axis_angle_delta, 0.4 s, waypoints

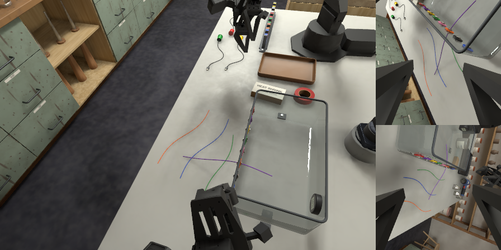R 342 -185 182, -13 87 -48, -20 45 87, 66. L 353 271 171, 2 -81 -58, -37 53 -76, 48. Camera 360 410 561, 19 -58 -79, -98 -21 -8

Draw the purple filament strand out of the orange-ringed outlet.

right position: 0.3 1.1 -1.0; rotation: -0.05 -0.80 0.59 36.5
left position: 2.1 -2.9 -1.8; rotation: 0.22 -0.62 -0.76 36.1; gripper: 4.1
